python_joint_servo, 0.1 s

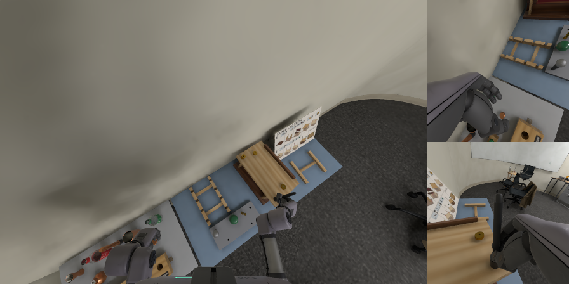R joints -36 0 108 -40 -60 121, 241 -366 243, 41 5 -91, -9 -99 -10, 6, tips 15 36 123, 21 56 125, 5 57 124, -12 43 56, -28 41 51. L joints -60 -1 140 1 -75 1, 41 262 304, -53 -3 -85, -85 -1 53, 42, tips 15 -19 124, 23 -75 126, 5 -75 125, -11 -40 66, -27 -37 59. Torso joints 765. Base. Head 0 67. Camera 219 0 1074, 39 0 -92, 0 -100 0
right.servo_j([-0.636, -0.004, 1.887, -0.701, -1.040, 2.118])
right.gripper.move(0.006)
right.move_thumb(0.015, 0.036, 0.123)
right.move_index(0.021, 0.056, 0.125)
right.move_middle(0.005, 0.057, 0.124)
right.move_ring(-0.012, 0.043, 0.056)
right.move_little(-0.028, 0.041, 0.051)
left.servo_j([-1.048, -0.020, 2.444, 0.011, -1.312, 0.011])
left.gripper.move(0.042)
left.move_thumb(0.015, -0.019, 0.124)
left.move_index(0.023, -0.075, 0.126)
left.move_middle(0.005, -0.075, 0.125)
left.move_ring(-0.011, -0.040, 0.066)
left.move_little(-0.027, -0.037, 0.059)
torso.move(0.765)
base.move(0.000, 0.000, 0.000)
head.move(0.000, 1.169)

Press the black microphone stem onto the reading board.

right.servo_j([-0.636, 0.001, 1.894, -0.689, -1.044, 2.115])
right.gripper.move(0.000)
right.move_thumb(0.022, 0.079, 0.096)
right.move_index(0.019, 0.033, 0.113)
right.move_middle(0.005, 0.034, 0.111)
right.move_little(-0.027, 0.040, 0.051)
left.servo_j([-1.049, -0.020, 2.445, 0.011, -1.312, 0.011])
left.move_index(0.023, -0.076, 0.126)
left.move_middle(0.005, -0.076, 0.126)
head.move(0.002, 1.169)
